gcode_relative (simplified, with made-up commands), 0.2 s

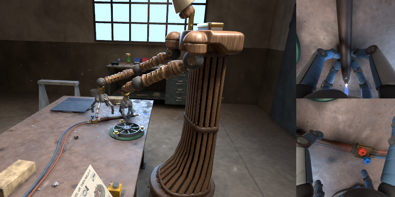R 712 -319 848, -1 0 -100, 95 -30 -1, 171, tips 0 -95 179, 146 0 157, 0 96 179, -142 0 161. L 488 -371 770, -2 -1 -100, 84 -54 -1, 35, tips 0 30 177, 24 -6 176, 5 -25 176, -27 5 175. Base. Camera 571 1512 1571, -15 -94 -31, -99 15 3

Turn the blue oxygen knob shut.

T1 G91 G1 X10.3 Y-0.1 Z-0.1 A0.0 B0.1 C11.3 S157.1
T1 M100 (thumb) 0.0 2.9 0.0
T1 M100 (middle) 0.0 -7.1 -0.1
T2 G91 G1 X0.0 Y0.0 Z0.0 A0.0 B0.0 C0.0 S19.8
